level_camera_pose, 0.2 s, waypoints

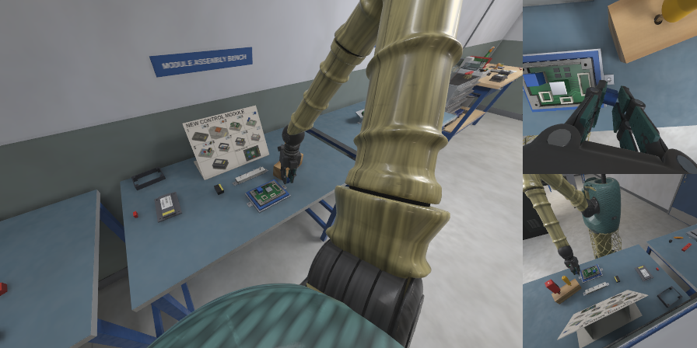R 123 581 619, 0 100 1, 98 0 21, 21. Base. Head -43 42. Camera 1514, 0 67 74, 100 0 0
R531645405500600501598500521021 B500500500 E500500

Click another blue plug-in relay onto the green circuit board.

R520643397499600500594500534013 E501500
